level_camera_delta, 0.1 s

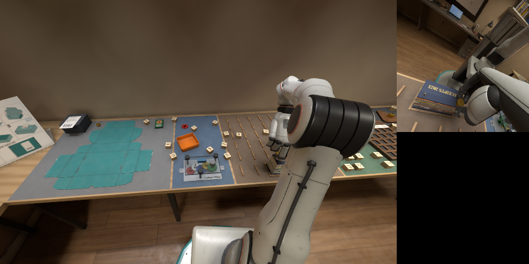R 378 556 433, 1 100 0, -20 0 -98, 16, tips 20 46 177, 34 84 178, 9 82 178, -14 61 79, -31 60 72. Base. Camera 1433, 0 69 72, 100 0 0

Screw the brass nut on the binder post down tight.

R500500500500495500502t500499500i500501500m500501500r500499500l501500500 B500500500
